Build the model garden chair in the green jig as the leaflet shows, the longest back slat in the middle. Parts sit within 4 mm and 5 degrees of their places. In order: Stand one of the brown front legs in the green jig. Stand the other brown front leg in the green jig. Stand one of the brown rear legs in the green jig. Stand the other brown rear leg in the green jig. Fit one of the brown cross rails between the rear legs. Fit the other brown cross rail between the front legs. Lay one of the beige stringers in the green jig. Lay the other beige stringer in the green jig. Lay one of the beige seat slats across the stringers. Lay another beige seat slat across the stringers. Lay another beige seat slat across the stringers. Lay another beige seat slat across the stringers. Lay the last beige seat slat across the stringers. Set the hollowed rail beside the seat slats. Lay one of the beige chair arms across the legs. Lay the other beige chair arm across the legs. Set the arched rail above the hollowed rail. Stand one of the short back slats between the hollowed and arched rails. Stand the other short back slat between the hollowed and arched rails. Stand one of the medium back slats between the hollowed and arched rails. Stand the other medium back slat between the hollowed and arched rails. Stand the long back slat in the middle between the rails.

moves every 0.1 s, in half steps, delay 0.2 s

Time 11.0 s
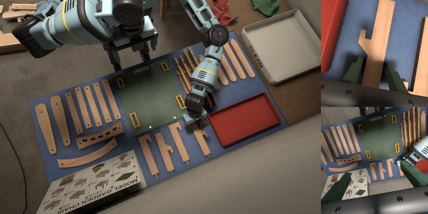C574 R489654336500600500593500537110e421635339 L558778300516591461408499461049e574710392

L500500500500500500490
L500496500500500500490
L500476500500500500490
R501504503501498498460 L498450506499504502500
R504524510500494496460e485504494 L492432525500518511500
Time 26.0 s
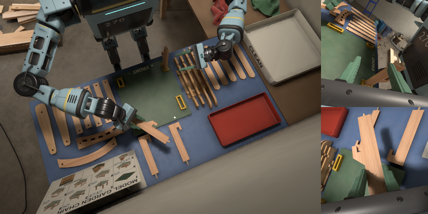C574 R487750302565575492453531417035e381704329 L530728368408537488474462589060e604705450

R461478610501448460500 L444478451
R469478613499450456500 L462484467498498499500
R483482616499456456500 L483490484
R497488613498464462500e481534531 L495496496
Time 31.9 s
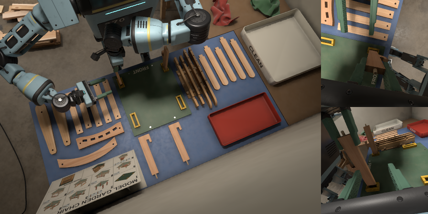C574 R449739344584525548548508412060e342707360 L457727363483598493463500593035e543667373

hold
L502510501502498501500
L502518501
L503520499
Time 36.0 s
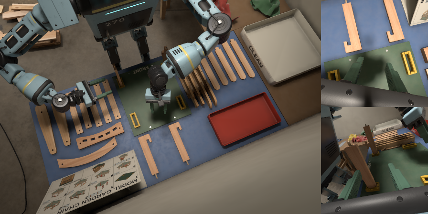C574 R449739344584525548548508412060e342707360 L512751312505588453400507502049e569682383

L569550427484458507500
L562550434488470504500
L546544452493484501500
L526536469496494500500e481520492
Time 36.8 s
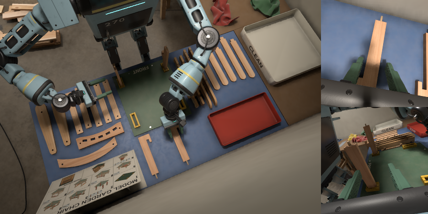C574 R449739344584525548548508412060e342707360 L532769290521582447407500463049e561698380

L500514500
L500528500502500501500
L500532500
L500528500
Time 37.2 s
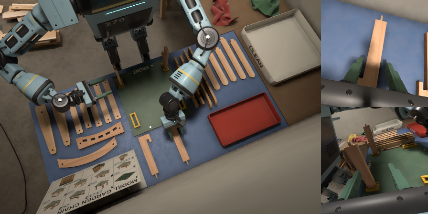C574 R449739344584525548548508412060e342707360 L532771290521582447407500463049e561699380

L500524500
L500520500
L500514500
L498506499500500500460
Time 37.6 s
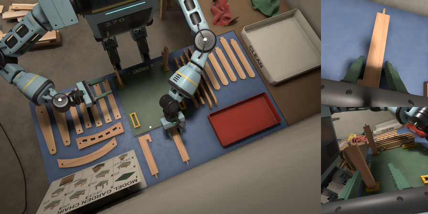C574 R449739344584525548548508412060e342707360 L533777290521582447407500463049e559702380

L498500499500500500460
L500500500500500500460
L502500501500500500490
L502496501500500500490
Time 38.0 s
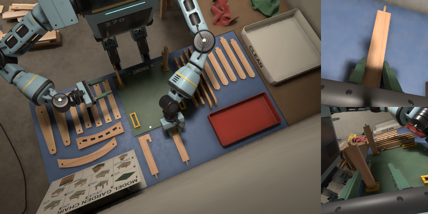C574 R449739344584525548548508412060e342707360 L532778290521582447407500463035e558704380

L500476500500500500490
R503500497 L500450500499504502500
R517496485503500499500 L501424507500520511500
R534494469510500496500e533530472 L501410520499536519500
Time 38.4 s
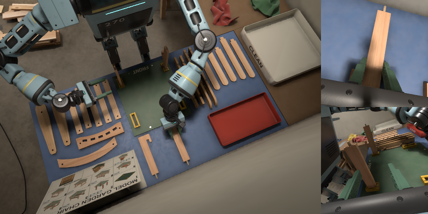C574 R449739344584525548548508412060e342707360 L532774290520582447407499463035e559702380

R554488448523500490500 L501408535496550526500e595448558
R570482436535498484500 L494412552494558530500
R576480430543498479500 L487416564490560530500
R579482429546498478500 L478426575487560531500
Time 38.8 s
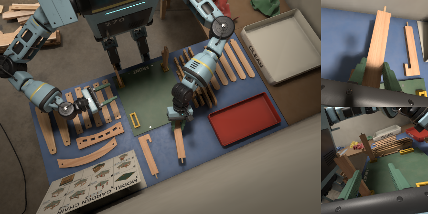C574 R456738337585517550548514413060e349714354 L532758294497582444402487487035e575692388

R582480428546496478500 L471432581482558534500
R582480428543494479500 L465442585478556532500
R579482429538496481500 L453460589476554533500
R571482432528496485500 L445474588474548531500
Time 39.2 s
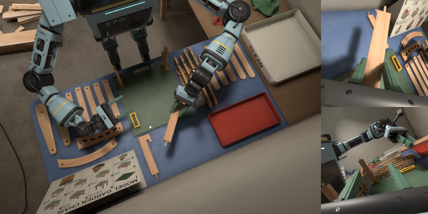C574 R475733319583482553556535425060e373729345 L527739313449568448414464537035e592690405

R557488446514498493500 L447494571482532523500
R541492463 L455506546490516513500
R521496481 L472508525495508507500
R505498493
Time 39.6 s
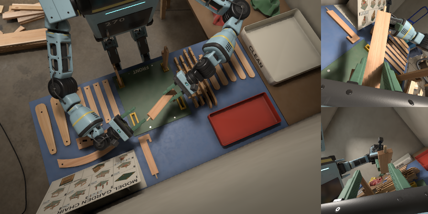C574 R488730307579466551561542433060e400731338 L518734328425550456435459564035e597702419

L499502502
hold
hold
hold
R512494507
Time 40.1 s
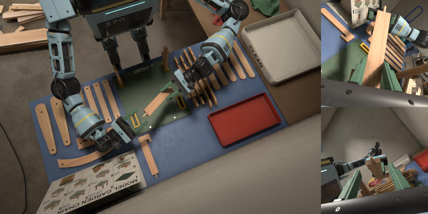C574 R491729304579466550561542432060e404730337 L515736331422547458439458567035e597704420

R525488517
R530486521
R529486518
R527488518e499500497
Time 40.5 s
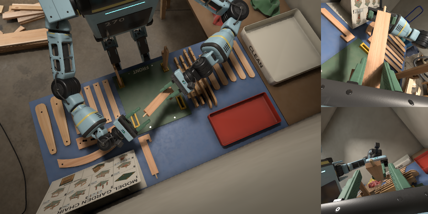C574 R495728306579466550561542432060e404730338 L515736331422547458439458567035e597704420

R525490517
R514494508
hold
R500500500
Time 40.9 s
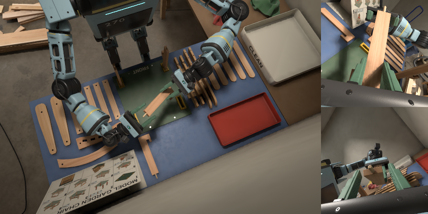C574 R500725310579466550561542432060e405731337 L515736331422547458439458567035e597705420

R500500500502500501460
R500500500502500501460
R500500500500500500460
R500500500500500500460
R500500500500500500490
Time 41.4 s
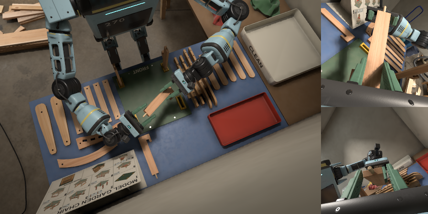C574 R501725310580466550560543433045e405731337 L515736331422547458439458567035e597704420

R500500500500500500490
R500500500500500500490
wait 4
L498500499500500500525
hold
hold
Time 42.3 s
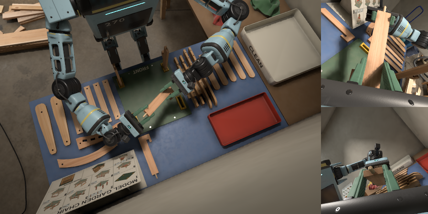C574 R500725310580466550561542433035e405731337 L515736331422547458438458567035e598704420

hold
hold
hold
L509492504
L523476507
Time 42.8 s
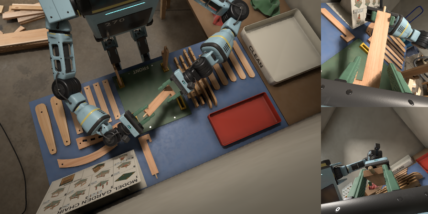C574 R500725310580466550561542433035e405731337 L515736331422547458438458567060e597704420

R510496506497502501500 L543468511494506498500
R527490518494502504500 L560470516487516495500
R546488530484502513500 L575490518480526492500
R562486538469504524500 L583520519470536488500
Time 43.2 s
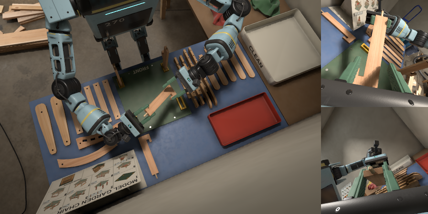C574 R502724311580467550560542432035e405731337 L521731333422547459440461570060e599703423

R567488543458504533500 L582548521465542486500e498524516
R564488544456506538500 L580566522461546484500
R562490545454506539500 L571564516465538486500
R561494547452504539500 L554552511478524491500
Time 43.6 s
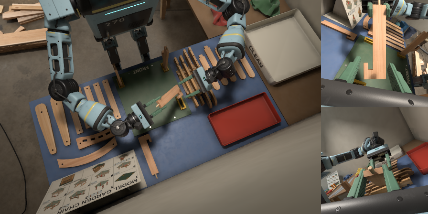C574 R516722319585496553550535421035e405724333 L539736337416546471460485590060e600707429

R559496546454502539500 L533534505488512493500
R558498543454502537500 L514516502
R557504541454502537500
R553512539457502536500e578380500
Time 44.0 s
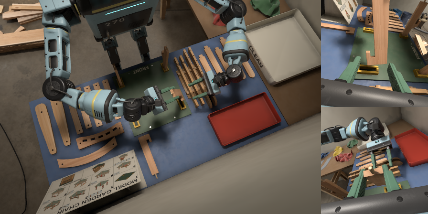C574 R528720328582534546541520411035e409704325 L549746339415547477474501597060e598711429

R544522531464502529500
R527534518478502517500
R513532510490500509500 L498502499
hold
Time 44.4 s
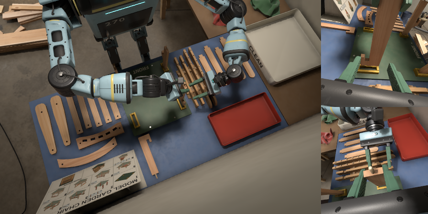C574 R540724336569567528537500407035e425681325 L550746339415547477475502597060e598711429

R500502500
R500500500
hold
R499504502500502500500
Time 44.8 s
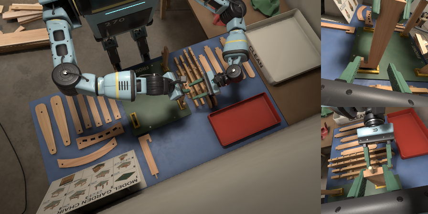C574 R541727337567570526537499407035e428680325 L550746339415547477475502597060e598711428

R499512502502504501500
R500518500
R502518501
R502514501
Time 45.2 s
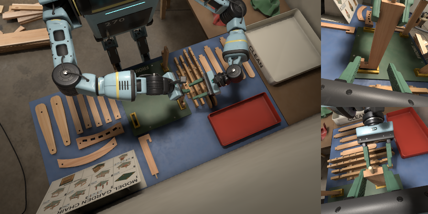C574 R541728337567569525535500406035e428680325 L550746339415547477475502597060e598711429

R500506500
hold
hold
R499508502
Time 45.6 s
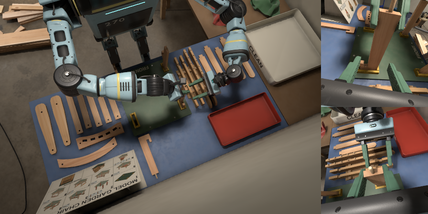C574 R541731337567569525535499406035e428682325 L550746339415547477475502597060e598711429

R499516502
R500514500
R500506500502500501526
hold
hold
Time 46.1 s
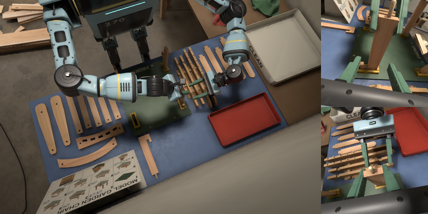C574 R541733337567569525535499407035e428683325 L550746339415547477475502597060e598711429

hold
hold
hold
hold
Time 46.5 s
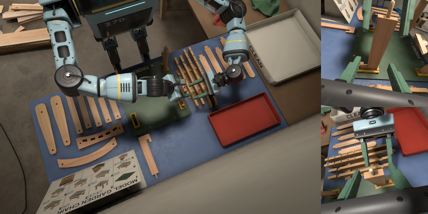C574 R541733337567569525535500406061e428683326 L550746339415547477475502597060e598711429

hold
R485486494
R470470488
R463460485
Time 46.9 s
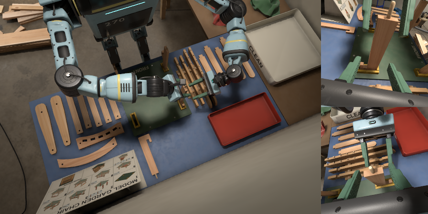C574 R541733337567569525535500406061e428683326 L550746339415547477475502597060e598711429

R458462481500502500500
R445474460500516504500
R436490441503530510488e441456495
R437514427503544514500
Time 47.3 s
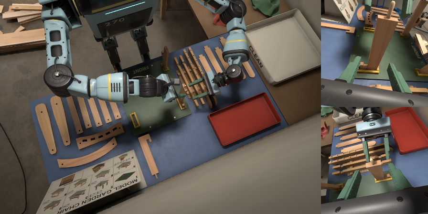C574 R533726334568569525535500406061e420679324 L550746339415547477475502597060e598711429

R445536417504556517500
R457548415505560515500
R464554414504562512500
R466558415502562512500
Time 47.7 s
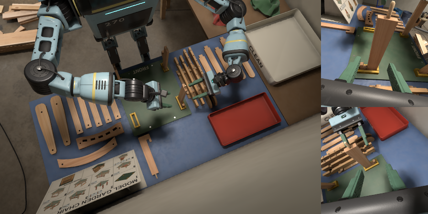C574 R520728319566575505503504400049e410669324 L550746339415547477475502597060e598711429

R463560416502562512500
R462564419501564509500
R459564421500564506500
R456566423500564506500
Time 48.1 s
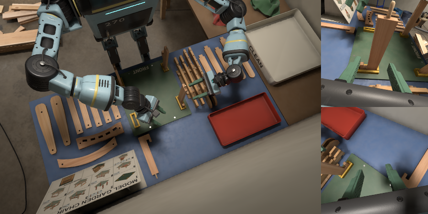C574 R511741300555581478457505410049e412665325 L550746339415548477475502597060e598711429

R452568428498562506500
R449570434495558502500e513560495
R450568438495552502500e510566496
R463560454497534503500
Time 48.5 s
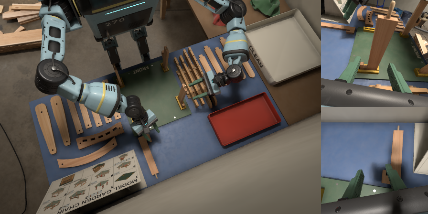C574 R503753285538583459424502435049e417672324 L550746339415548477475502597060e598711429

R478546474497514501500
R489526489
R496508498500502500500
hold
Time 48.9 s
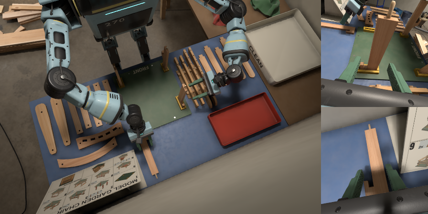C574 R493768273521582447407499462049e419684323 L550746339415548477475502597060e598711429

hold
R502514501
R502528501
R500532500
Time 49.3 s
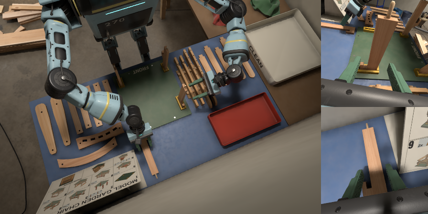C574 R492769273521582446407499463049e419685323 L550746339415547477475502597060e598711429

R501528498498500499500
R500524500
R500522500
R498514499
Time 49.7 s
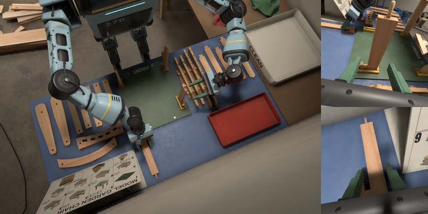C574 R493775273521582446407499463049e420689324 L550746339415548477475502597060e598711429

R500504500500500500460
R500500500500500500460
R500500500500500500460
R500500500500500500465
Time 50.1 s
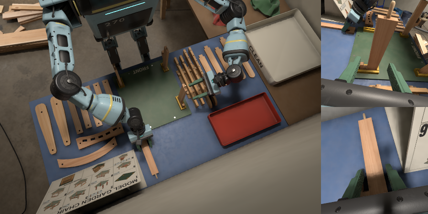C574 R493778273521581446407499463047e421691324 L550746339415547477475502597060e598711429

R500496500
R499476502e499478497
R502452505499496502500
R506428522494486504500
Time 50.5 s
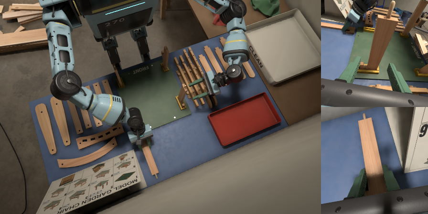C574 R493778273521581446407499463035e420691324 L550746339415547477475502597060e598711429

R511416541490476504500
R520412562484466507500e478430500
R522416578479460509500e483430504
R523420585477458510500e486434507
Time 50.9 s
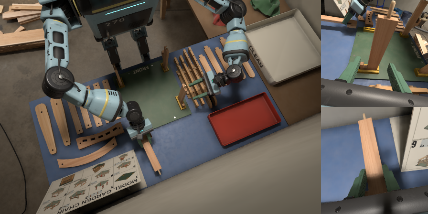C574 R494764278525580445411495454035e416680323 L550746339415547477475502597060e598711429

R523420585477458510500e494438510
R523420585477458510500e497436514
R523422585477458510500e498436516
R523422585477460508500e501440518
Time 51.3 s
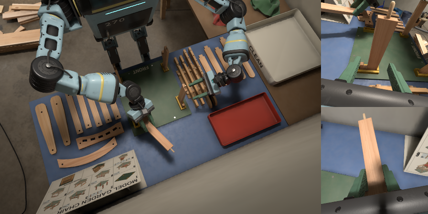C574 R499745296537572442431480431035e414666325 L550746339415547477475502597060e598711429

R520428582480466507500e506440522 L500498500502500501500
R515444564485478505500 L503482493511496500500
R511458546492490503500 L508462486520490499500
R505478524497496501500 L509458482534480501500
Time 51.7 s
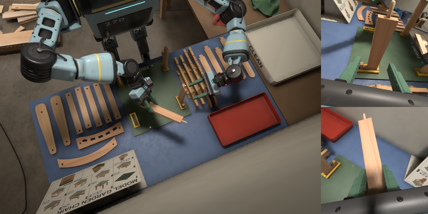C574 R504729315550565443455463419035e414652329 L550746339415547477475501597060e598711428

L507462483547472502500
L505464483554466500500
L505464483554464500500
L504464480553464502500
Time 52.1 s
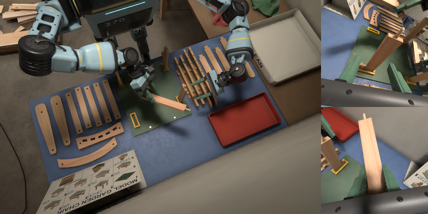C574 R506723321552564443460459418035e415648331 L551738336418552478462477590060e599705425

L502468479553464502500
L499470476553462502500
L496472472551460502500e491460464
L492474473551460502500
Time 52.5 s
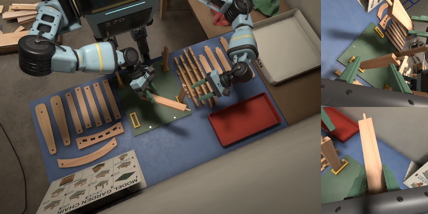C574 R506723321552564443460459418035e415648331 L552730332423560480442445560060e599698420

L488478471551460502500
L484480470549460501500
L482480471549458501500
L481480473549458501500
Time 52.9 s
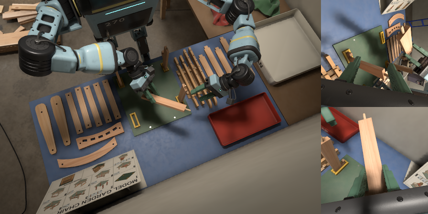C574 R506723321552564443460459418035e415648331 L550725326427567484431429515060e596690412

L481478473549456501500
L482476475548456500500
L481476477547458502500
L481476477545458501500
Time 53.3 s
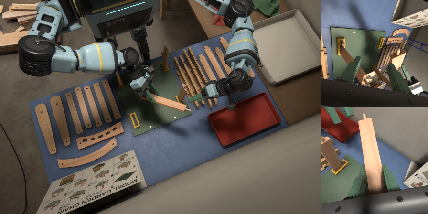C574 R506723321552564443460459418035e415648331 L546720319432572488435433465060e590683403

L479474476544460499500
L479470478533468498500
L479472478520480499500
L488484487509490499500
